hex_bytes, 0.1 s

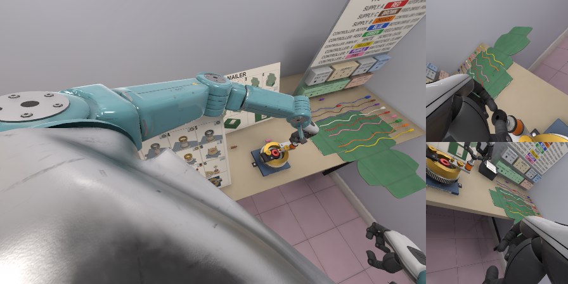R 449 510 -37, 0 100 0, 46 0 89, 16, tips 16 25 107, 17 69 107, 6 43 74. L 370 521 331, 0 100 1, -97 0 -24, 9, tips 18 -30 106, 17 -65 107, 6 -44 69. Base. Head 39 58. Camera 673, 0 85 53, 100 0 0

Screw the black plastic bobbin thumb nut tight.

800800800800800800D618008008008008008008008008008008008007FB8025C4E1A7FF80E80C8007F3805800800800800800800800800
